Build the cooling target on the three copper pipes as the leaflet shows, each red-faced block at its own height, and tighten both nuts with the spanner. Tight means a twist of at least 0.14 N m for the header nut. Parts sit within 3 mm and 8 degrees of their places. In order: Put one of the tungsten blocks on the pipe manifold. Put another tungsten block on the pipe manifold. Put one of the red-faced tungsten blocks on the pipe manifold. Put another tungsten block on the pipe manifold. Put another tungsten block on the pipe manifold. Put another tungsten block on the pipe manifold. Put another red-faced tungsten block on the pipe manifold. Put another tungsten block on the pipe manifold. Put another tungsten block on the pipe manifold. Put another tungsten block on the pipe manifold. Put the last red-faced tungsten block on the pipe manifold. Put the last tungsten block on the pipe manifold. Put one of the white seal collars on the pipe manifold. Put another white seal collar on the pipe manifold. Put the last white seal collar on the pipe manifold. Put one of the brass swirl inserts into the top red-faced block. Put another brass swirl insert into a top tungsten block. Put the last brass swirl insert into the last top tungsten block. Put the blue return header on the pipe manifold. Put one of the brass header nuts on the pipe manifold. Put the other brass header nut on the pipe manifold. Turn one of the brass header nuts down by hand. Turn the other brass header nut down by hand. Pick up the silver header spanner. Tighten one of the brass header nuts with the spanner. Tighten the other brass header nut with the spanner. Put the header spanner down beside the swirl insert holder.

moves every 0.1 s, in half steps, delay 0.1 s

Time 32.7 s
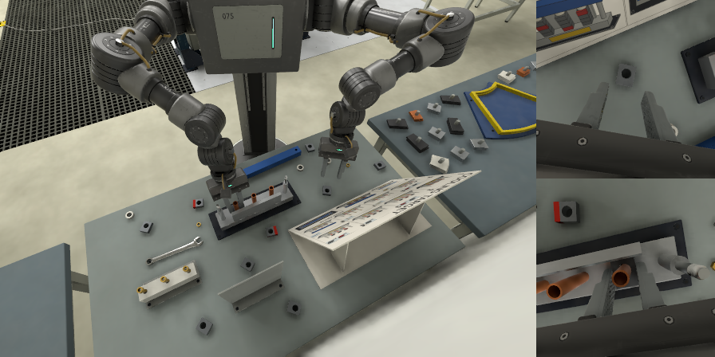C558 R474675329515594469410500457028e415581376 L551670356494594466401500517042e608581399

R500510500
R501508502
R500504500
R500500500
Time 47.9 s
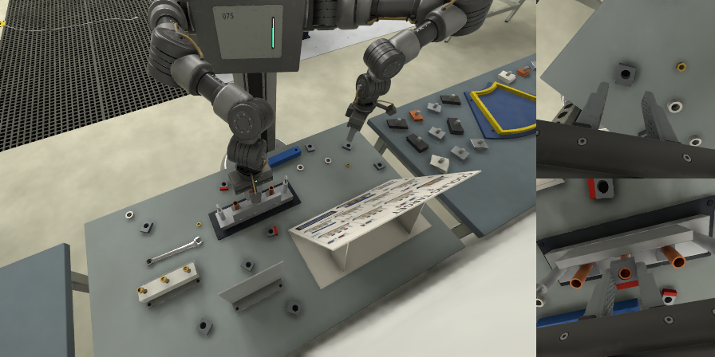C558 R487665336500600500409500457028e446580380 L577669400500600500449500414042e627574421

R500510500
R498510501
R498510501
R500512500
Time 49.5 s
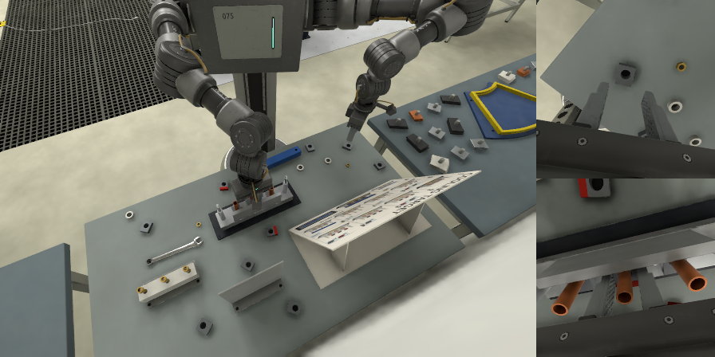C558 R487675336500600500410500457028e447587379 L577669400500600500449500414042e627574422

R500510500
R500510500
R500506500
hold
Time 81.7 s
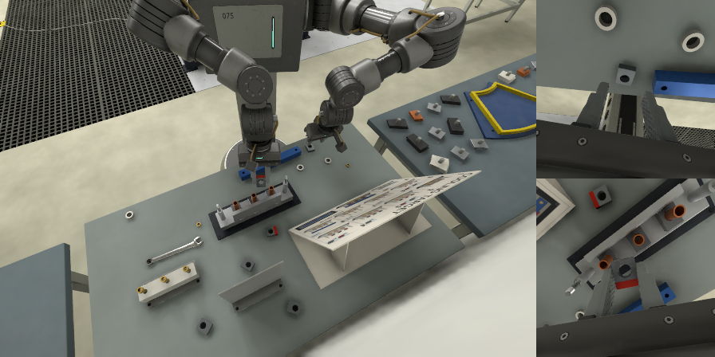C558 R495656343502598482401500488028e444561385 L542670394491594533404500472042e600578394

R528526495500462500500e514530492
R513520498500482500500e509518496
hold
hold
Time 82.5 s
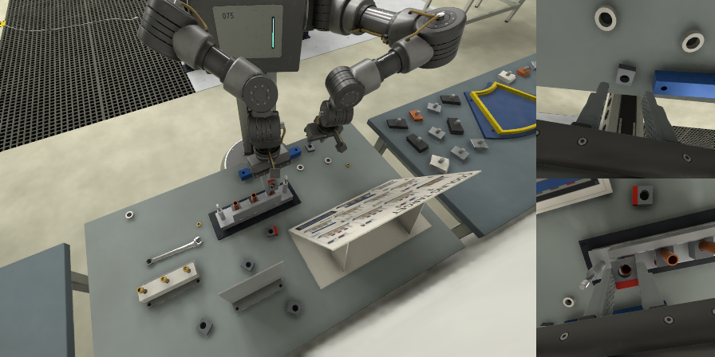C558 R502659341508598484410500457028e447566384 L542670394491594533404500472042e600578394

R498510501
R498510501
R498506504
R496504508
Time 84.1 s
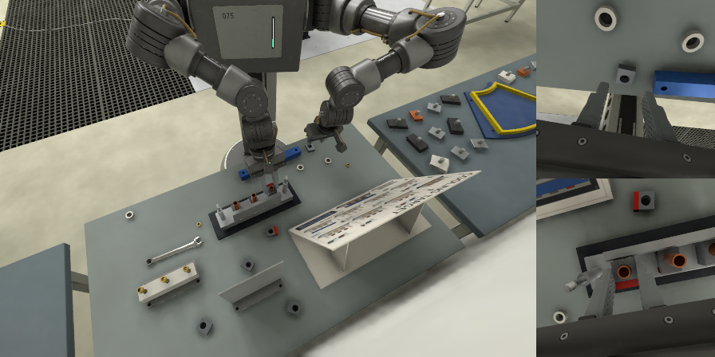C558 R501666342515594469410500457028e441568381 L542670394491594533404500472042e600578394

R501510502
R500510500
R500510500
R498510501
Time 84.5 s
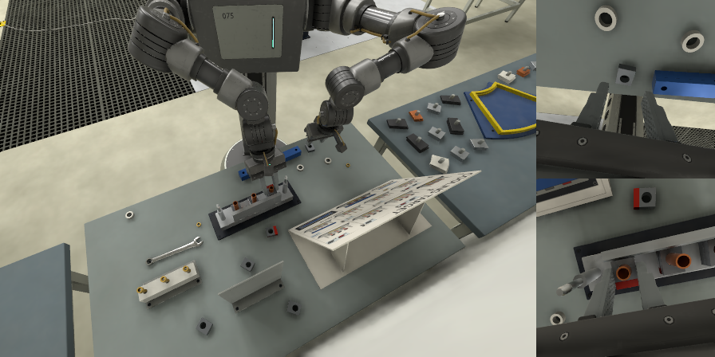C558 R501669342515594469410500457028e441571381 L542670394491594533404500472042e600578394

R498512501
R498512501
hold
hold
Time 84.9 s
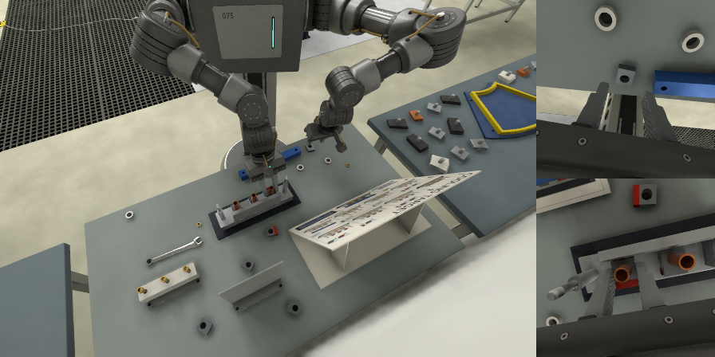C558 R501671342515594469410500457028e441572380 L542670394491594533404500472042e600578394

L497520507
L496542515
L495556521
L495560521
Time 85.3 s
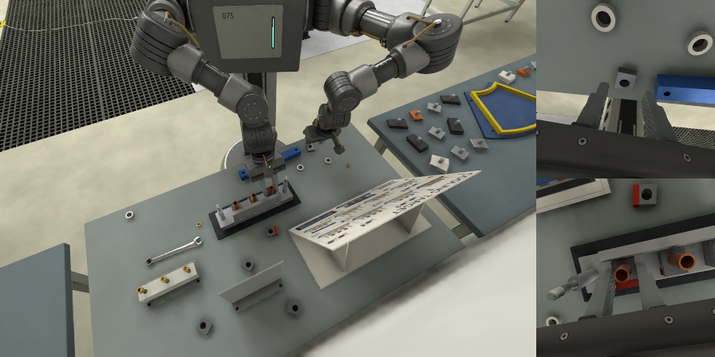C558 R501671342515594469410500457028e441572380 L541677396491594533404500472042e599584392

R500500500 L496552518
L496538515
L496520508
hold
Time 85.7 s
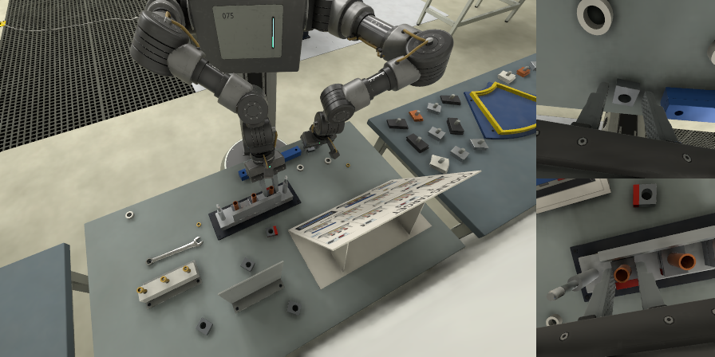C558 R501671342515594469410500457028e441572380 L540685399491594533404500472042e598590391

L500500500
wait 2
R500502500500500500515 L500500500500502500460
L500500500500502500460
L500500500500500500460
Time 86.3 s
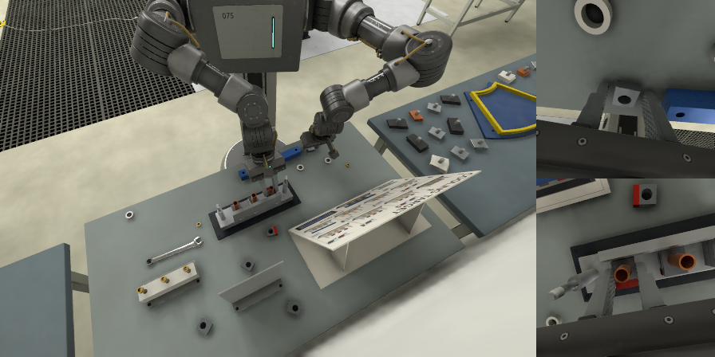C558 R501671342515594469410500457039e441572380 L540685399491594533404500473042e598590391

L500500500500500500464
hold
hold
R500484500 L500484500500502500500
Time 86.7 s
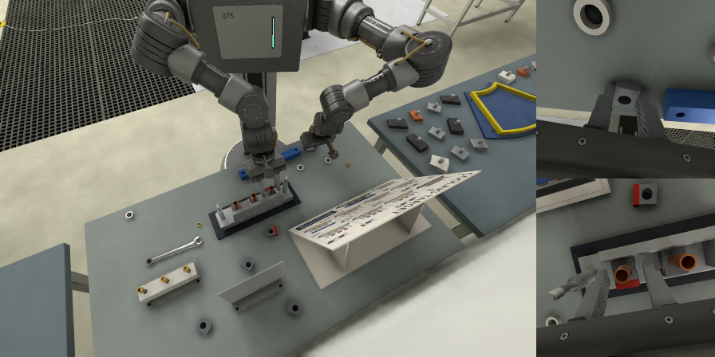C558 R501671342515594469410500457043e441573380 L540685399491594533404500473027e598590391

R500458500 L499458498499506498500
R488434504 L491430487497524500500e474438494
R471426511 L476412473497548500500e443418482
R436436516 L463412455497570500500e411418472
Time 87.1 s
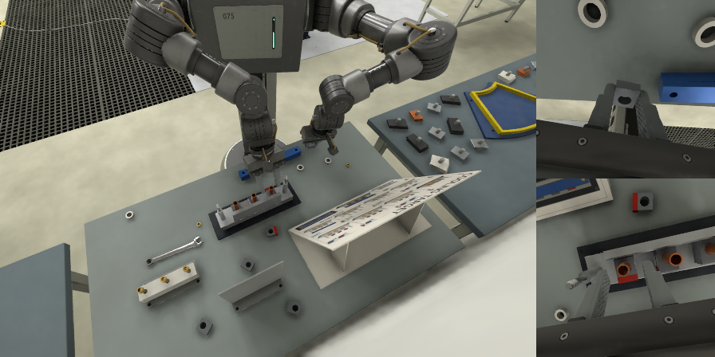C558 R499660343515594469410500457043e437564382 L539673396496594533401500490027e593580390

R400456522 L452428443497582500500e390426470
R378476528e387458510 L450448437496588501500e374420479
R368488533e378468516 L452462436494592502500e370422490
R366494536e376478519 L452468436494596502500e380436497
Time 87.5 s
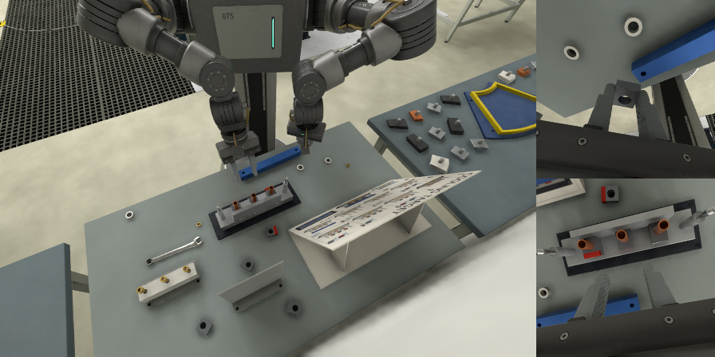C558 R480654347515594469410500457043e422557383 L530662385512595528409500541027e576568386

R366500536e374488523 L453474438495596503500e396456503
R370506534e365512525 L453480438496596505500e409464506
R373516532e365532528 L452484436496596505500e427478508
R393528525 L449486436496596505500
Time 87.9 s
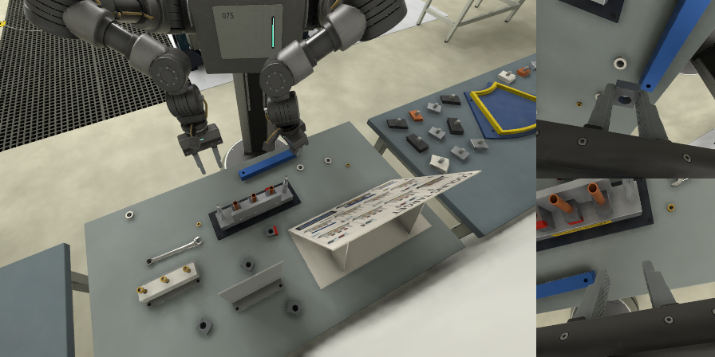C558 R450655355515594469410500457043e388557389 L520657371524596510462500593027e550556386

R421538520 L447486437499598506500
R458532513e456536507 L447488437500596507500
R485516506 L448488434500596507500
R498506501 L444490432502594506500
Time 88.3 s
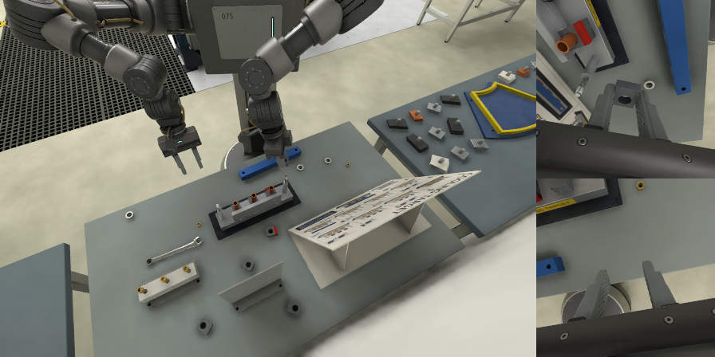C558 R438661358515594469410500457043e377564392 L508655358521597494530500596027e540554388

L437492429502594506500e464506501
R500500500 L429494425503590505500e465526493
L426500420502582503500
L434514429502564503500
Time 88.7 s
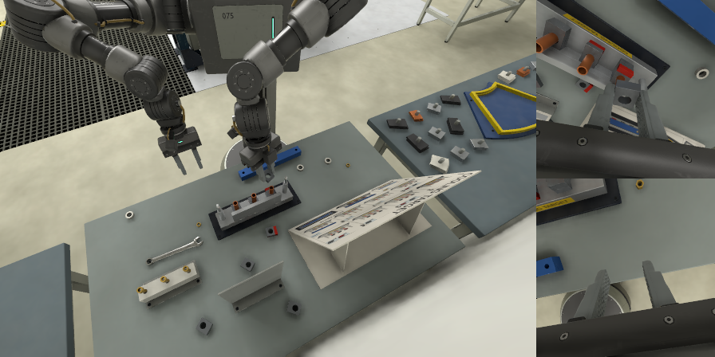C558 R438661358515594469410500457043e377563391 L496653345513598486576499565027e534556388

L453530448501542502500
L472532471500522503500
L489520488
hold
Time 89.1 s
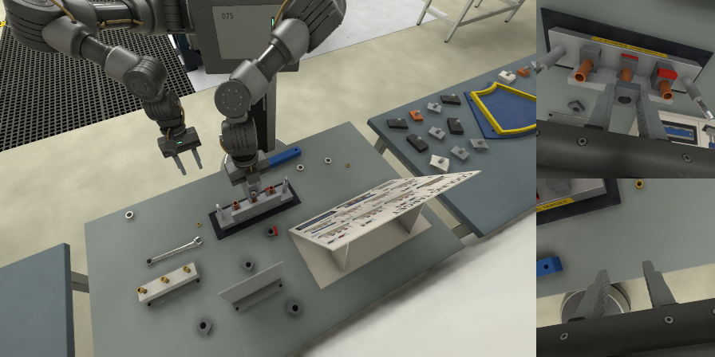C558 R438661358515594469410500457043e377563391 L487659335507598484591500542027e524564387

hold
hold
L500500503
L501504502
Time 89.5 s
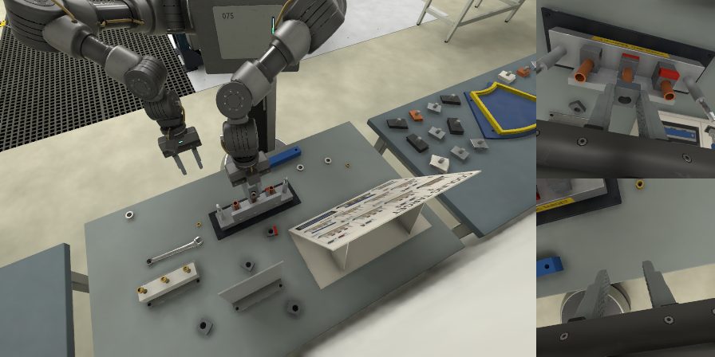C558 R438661358515594469410500457043e377563391 L488659335507598484590500543027e524564387

L501508502
L501512502
L500508503
L497504507
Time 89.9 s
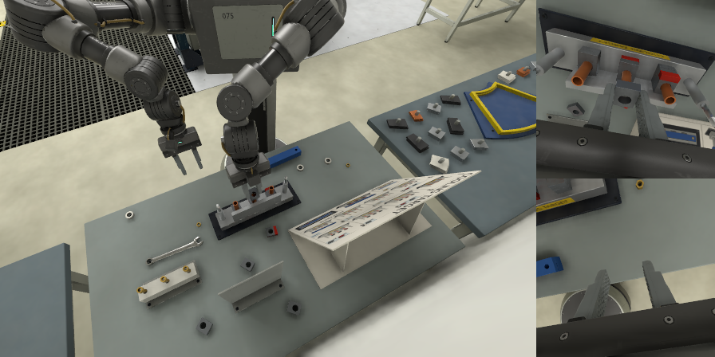C558 R439661358515594469410500457043e377563391 L488661335507598484590500543027e524565387

L496502508495500496500
L499504506488500494500
L498506504485500493500
L498508501484500492500e494510499
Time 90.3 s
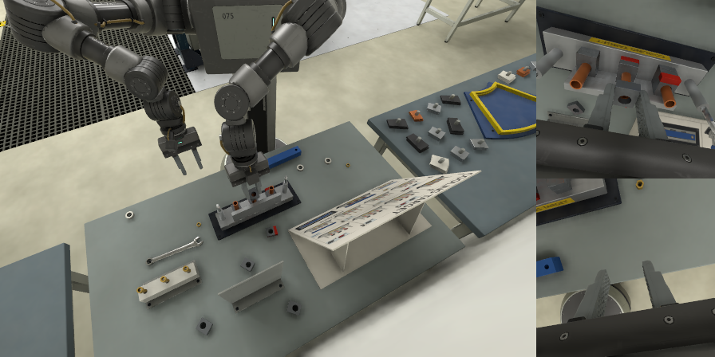C558 R438661358515594469410500457043e377563391 L488662336510597478590500543027e523565387

L498508501485500493500e498518494
L501508502489500495500e501514494
L501508502493500497500e501514494
L501508502
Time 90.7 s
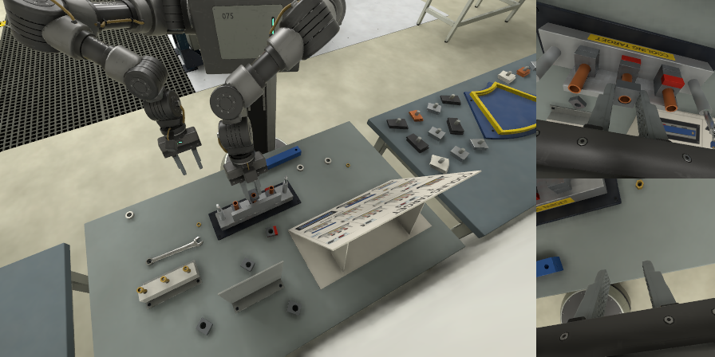C558 R438661358515594469410500457043e377563391 L488664336514594469590500543027e523568386

L500510500
L500510500
L500510500
L498510501
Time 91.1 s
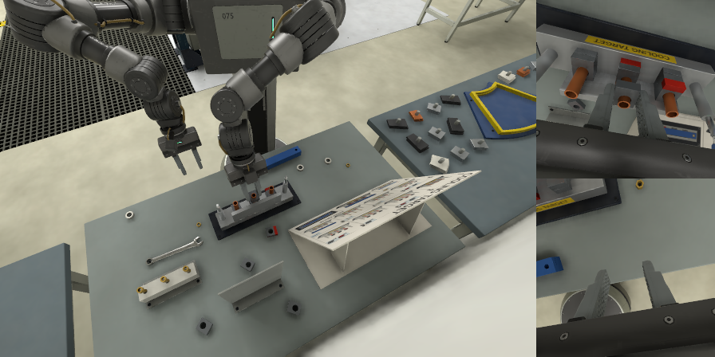C558 R438661358515594469410500457043e377563391 L488666336515594469590500543027e522570386

L500512503
L501512502
L501510502
L500510500
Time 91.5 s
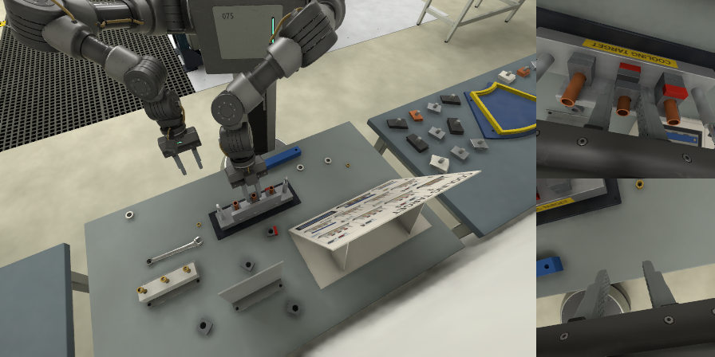C558 R438661358515594469410500457043e377563391 L488669336515594469590500543027e522571385

L500510500
L500510500
L500506500
hold
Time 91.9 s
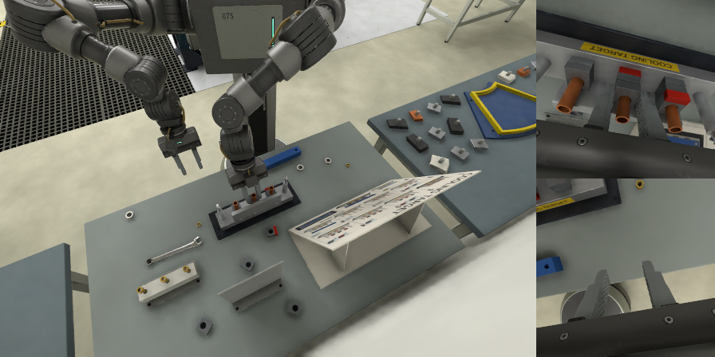C558 R438661358515594469410500457043e377563391 L488671336515594469590500543027e522573385

L501500502
hold
hold
L500502500500500500515
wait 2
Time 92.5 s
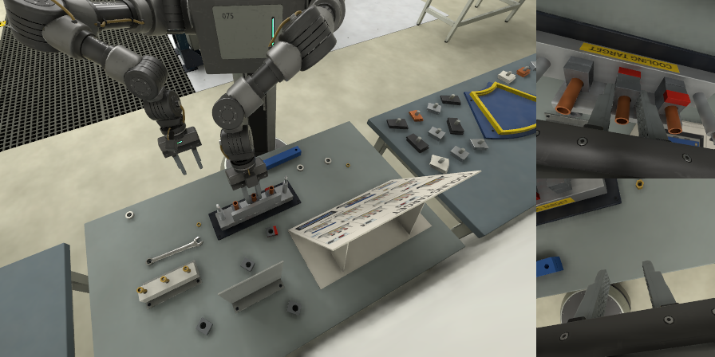C558 R438661358515594469410500457043e377563391 L488671336515594469590500543033e522573385

L500500500
L500488500
L500464500
L506440498500494500500
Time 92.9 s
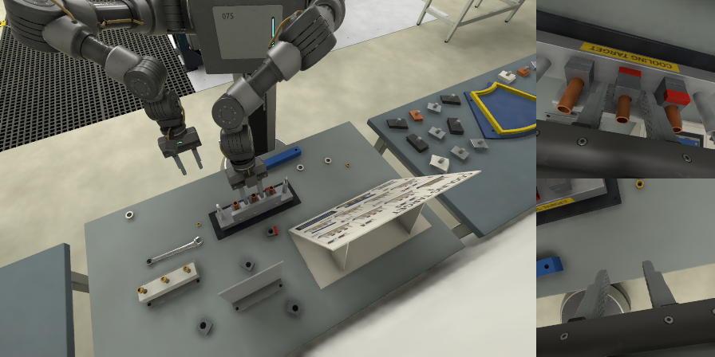C558 R438661358515594469410500457043e377563391 L488670336515594469590500543042e522573385

L519424496503480500500
L537426490505460504500
L560448484509436506500
L574476479510420507500
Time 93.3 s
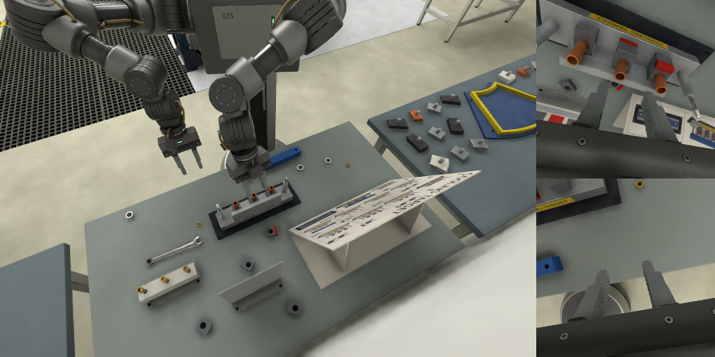C558 R438661358515594469410500457043e377563391 L493656334518595474581501559042e524565387

L575492481509412509500
L567500487505410511500
L561500496504408512500e521522488
L560500501502408513500e531510488
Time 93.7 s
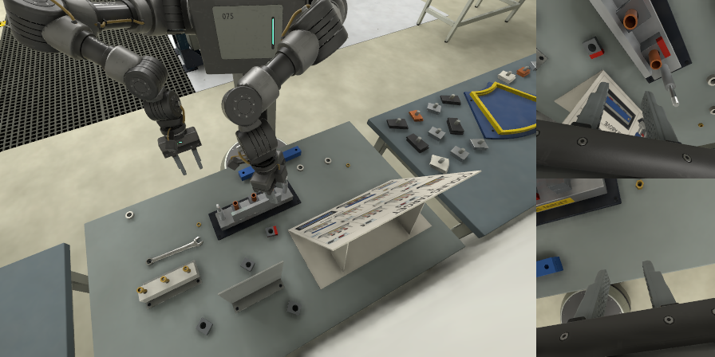C558 R438661358515594469410500457043e377563391 L507654331522597493531500595042e527569384

L558498505501408512500e547500491
L557500511498410511500e570488492
L556500519497408512500e593484493
L555498525494408512500e612482499
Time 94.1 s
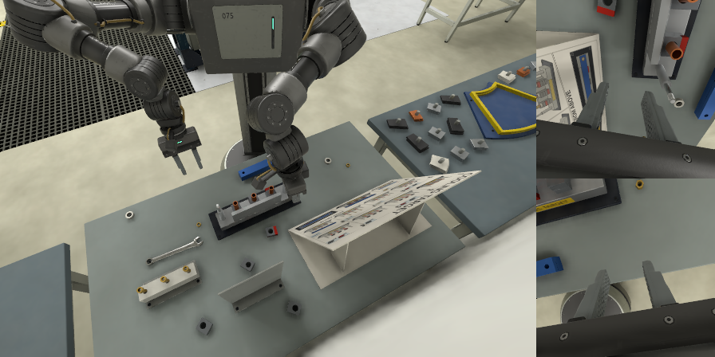C558 R438661358515594469410500457043e377563391 L520654333512599505459500591042e542569382

L555498532493408510500e621486504
L555502539491410509500e626492511
L557510543490414507500e623496518
L555522539490424507500e608500521
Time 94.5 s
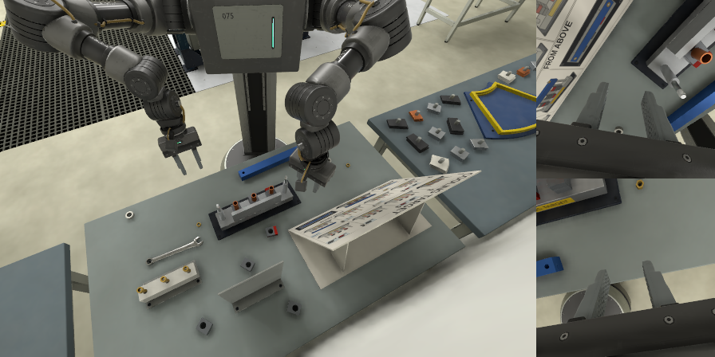C558 R438661358515594469410500457043e377564391 L531655341503600503413501549042e567567384

L543536529493444505500e579516515
L527538520497464502500
L510524507
L501508502500496500500
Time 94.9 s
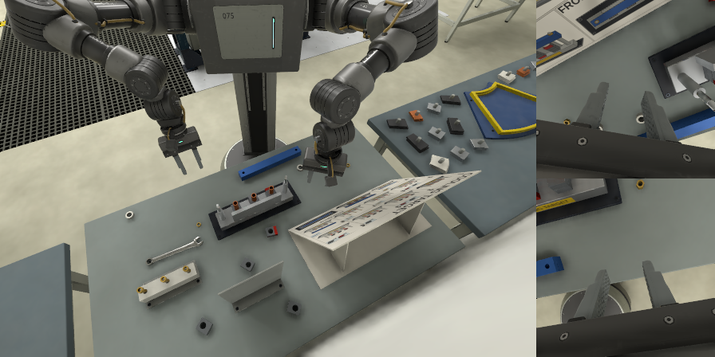C558 R439661358515594469410500457043e377563391 L538661345500600500403500523042e578570386

hold
hold
hold
R500496500 L502496499
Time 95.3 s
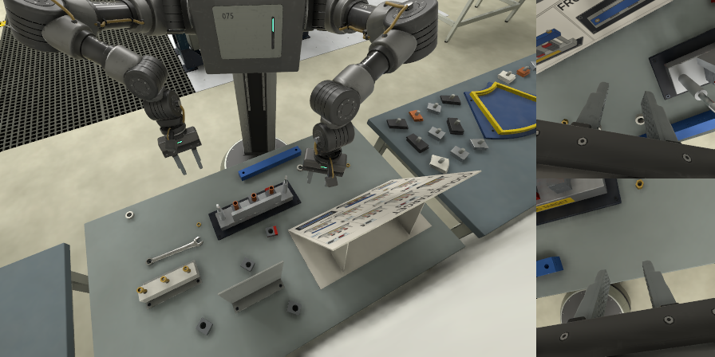C558 R438661358515594469410500457043e377563391 L537661345500600500403500523042e578570386

R500488500e500488500 L500488500e500488500
R500476500e500476500 L500476500e500476500
R501466502e502466499 L501464502e502466499
R500458503e500458500 L501456502e500460500
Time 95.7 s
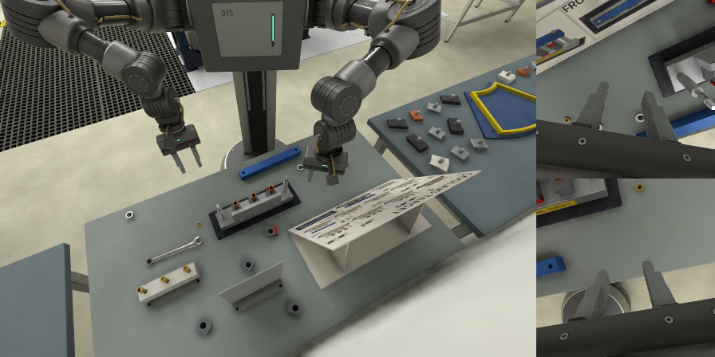C558 R438657358515594469410500457043e377561392 L538658345500600500403500523042e578568386

R500448500e500452503 L500448500e501452502
R500446500e498450504 L500446500e500450503
R500452500e500454503 L498452501e500454500
R500456500e500458500 L498456501e500456500
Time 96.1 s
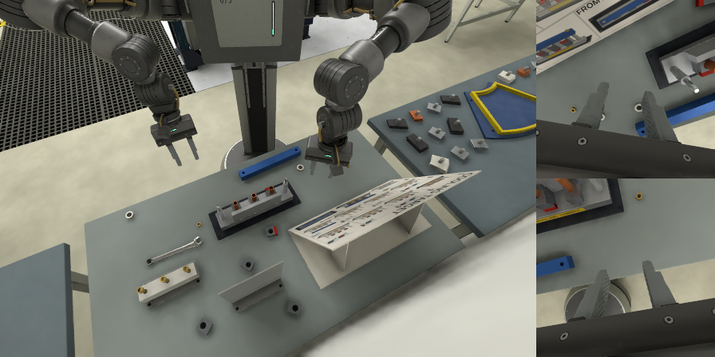C558 R438647358515594469410500457043e377552392 L538647345500600500403500523042e578558386

R500456500e500458500 L500458500e500456500
R500460500e500458500 L500460500e500458500
R500460500e502460499 L500460500e500460500
R500458500e500458500 L500456500e500458500
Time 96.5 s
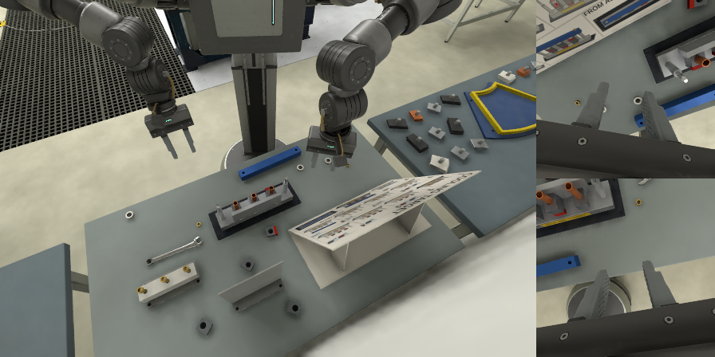C558 R438639358515594469410500457043e377543392 L538639345500600500403500523042e578550386

R501458502e500458500 L500456500e500458500
R498458501e500458500 L500458500e500458500
R500456500e500458500 L500458500e500458500
R500458500e500458500 L500460500e500458500
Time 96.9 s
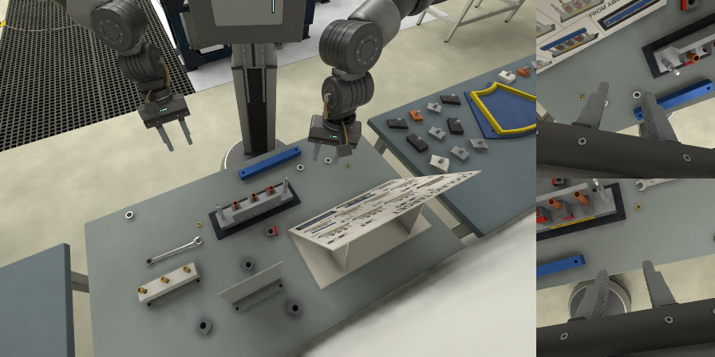C558 R438629358515594469410500457043e377532392 L538629345500600500403500523042e578539386

R500460500e502460499 L500460500e500460500
R500460500e502458499 L501458502e502458499
R500458500e502456499 L501456502e502456499
R501454502e500454500 L500454500e500454500
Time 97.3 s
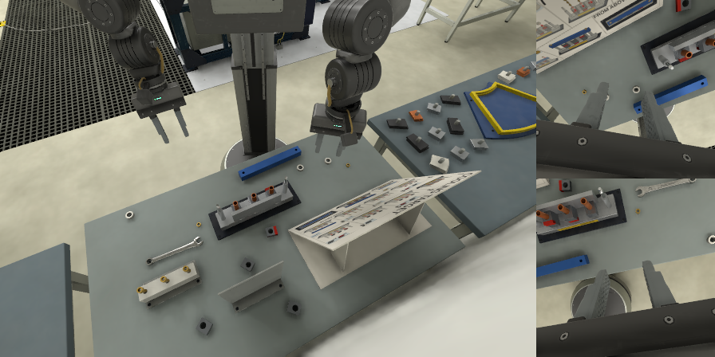C558 R438621358515594469410500457043e377526392 L538622345500600500403500523042e578533386

R501452502e500456500 L500454500e500454500
R500454500e500456500 L500454500e500456500
R498458501e500458500 L500458500e500458500
R500458500e500458500 L500458500e500458500
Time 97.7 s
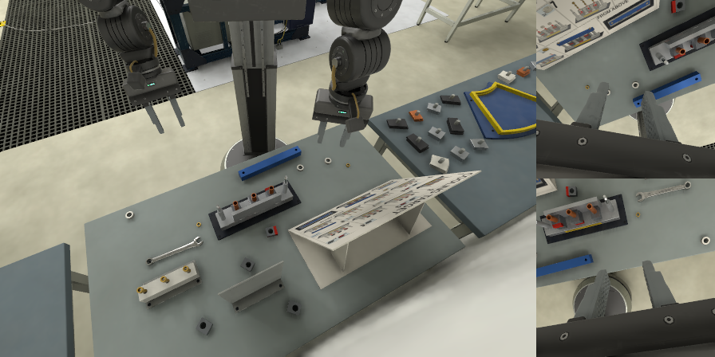C558 R438612358515594469410500457043e377517392 L538612345500600500403500523042e578523386

R500460500e502460499 L500460500e500458500
R500466500e502464496 L500466500e500462497
R500476500e502472496 L501476502e500472497
R500488500 L500488500
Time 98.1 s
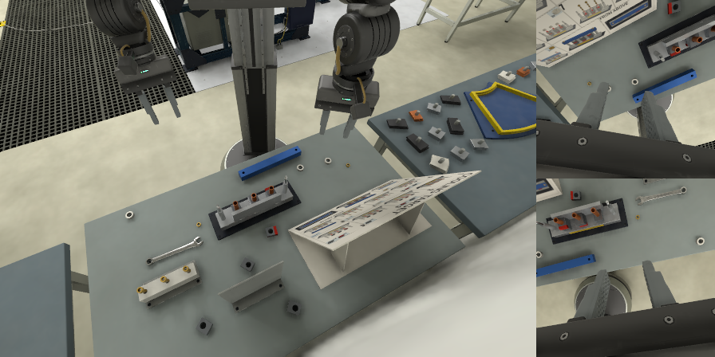C558 R438605358515594469410500457043e377508392 L538605345500600500403500523042e578515386

hold
R500498500 L500498500
hold
hold
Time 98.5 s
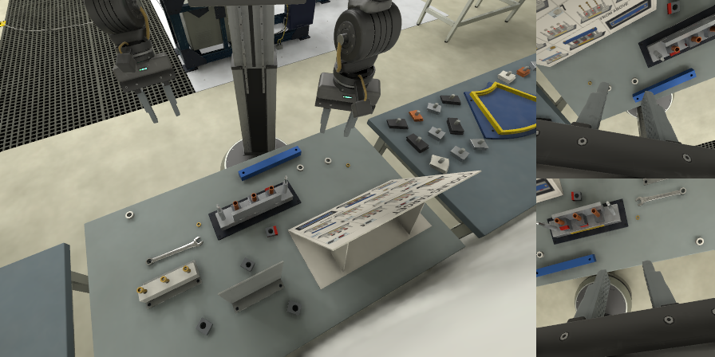C558 R438604358515594469410500457043e377507392 L538604345500600500403500523042e578513386

hold
B503500498
B511500494
B523500488
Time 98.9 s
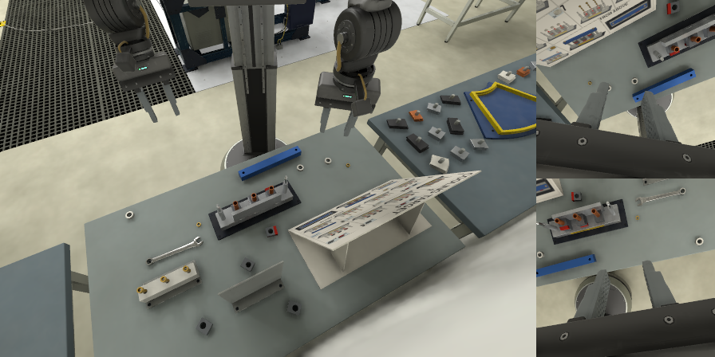C558 R438603357515594469409500458043e377507391 L537604344500600500403500523042e578513385

B534499482
B544499476
R496506491 L495506489 B552499472
B557498470
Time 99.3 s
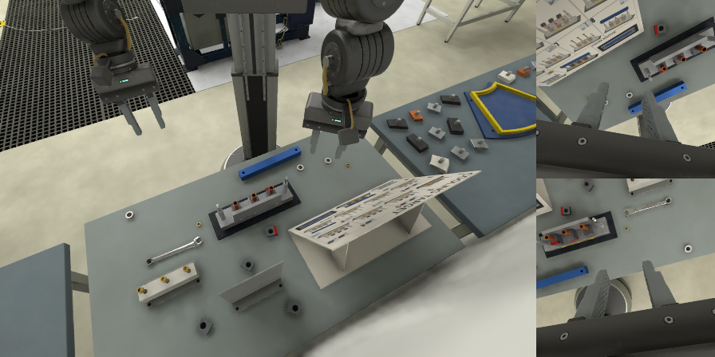C558 R429604342512594468407500464043e370507380 L527604322500600500405500530042e570513359

L497500500 B560498467
B562498468
B561498469
B558498469
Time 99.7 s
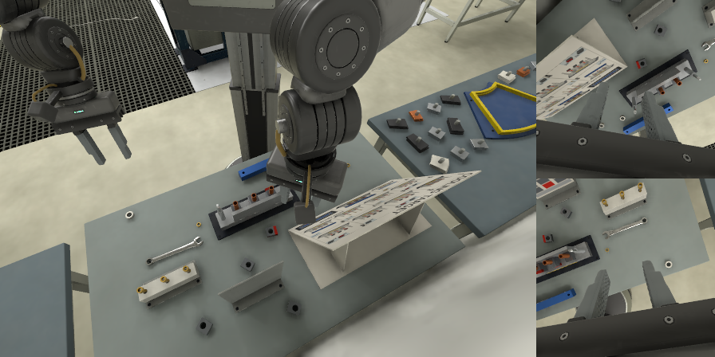C558 R414604322509594467404500473043e359507366 L509604292500600500408500539042e556513325

B552499473
B543499478
B534499481
R504494509 L504494509 B524499487
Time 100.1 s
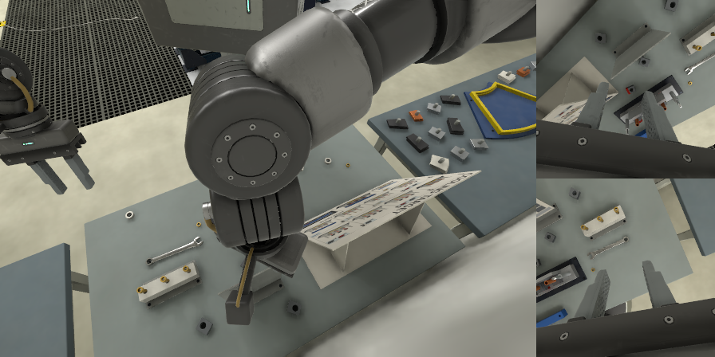C558 R402605308507594467402500480043e352507357 L495605272500600501411500545042e546513305

B513500495
hold
hold
hold
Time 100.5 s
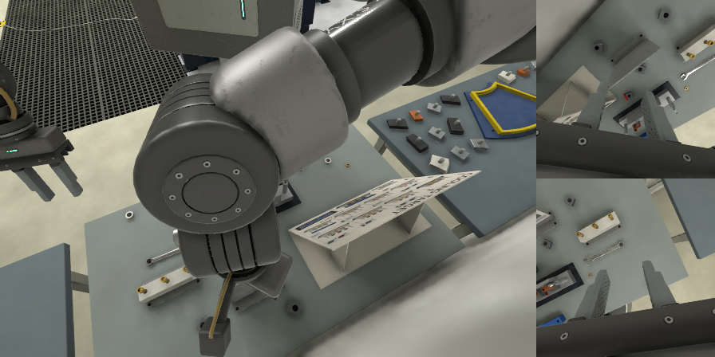C558 R400604305507594467402500481043e349507354 L492604268500600500412500547042e542513297

hold
hold
hold
hold
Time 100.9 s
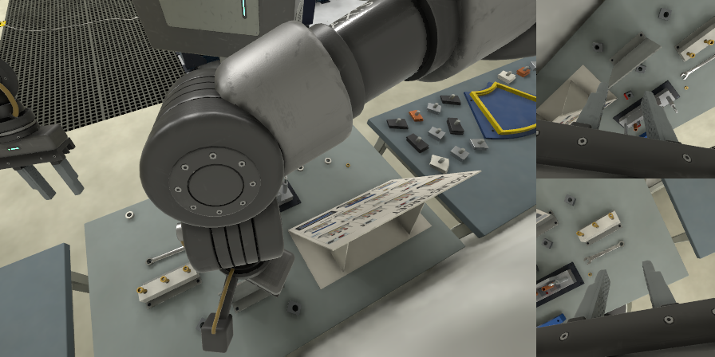C558 R400604305507594466402500481043e349507354 L492604268500600500412500547042e542513298

hold
L504502502500498500500
L509522499500484500500
L515546494500466500500
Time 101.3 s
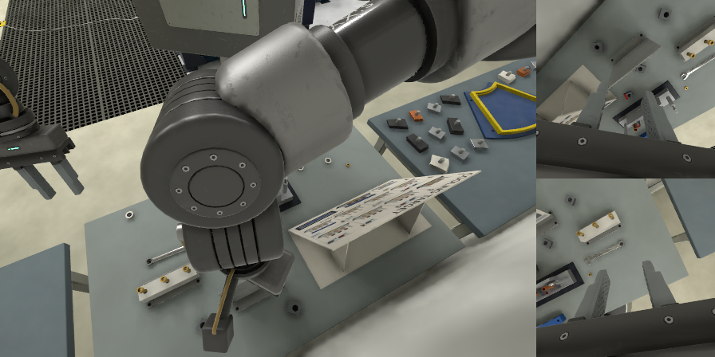C558 R400604306506594466402500481043e349507354 L493605268500600500411500545042e542513297

L523562491500440500500
L526566489500418500500
L527566490500406500500
L524562493498400501500
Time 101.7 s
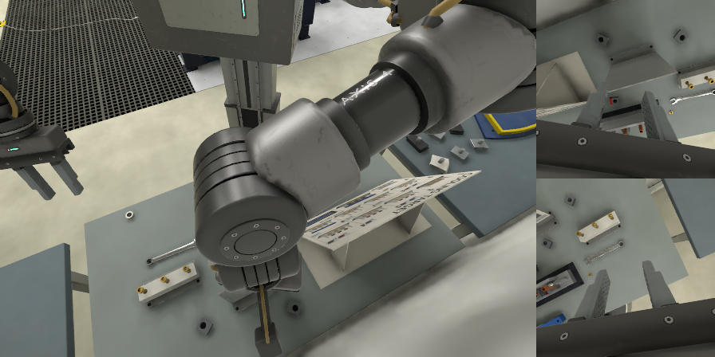C558 R400604305507594466402500481043e349507354 L497617266500600501400500501042e545523296

L523558494498398501500
L521558492500400500500e513550498
L523564491500400500500
L525572490500404500500
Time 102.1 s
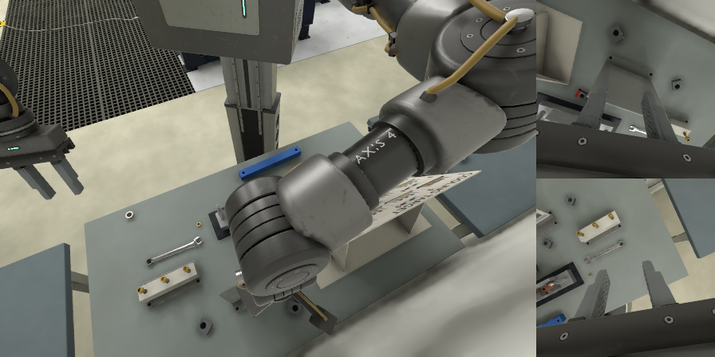C558 R400604306507594466402500481043e349506354 L502631264500600500430500429042e549537295

L533592488500422500500
L541610485500444500500
L546622485499470498500
L544622486
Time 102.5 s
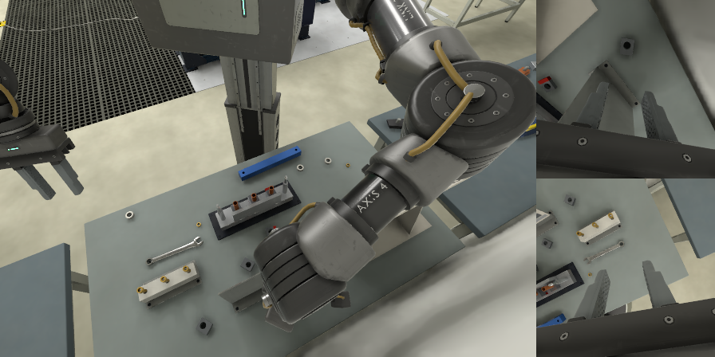C558 R400604306507594466402500481043e349506354 L509649262500600501464501407042e551549295

L532604490
L521580492
L509544496
hold
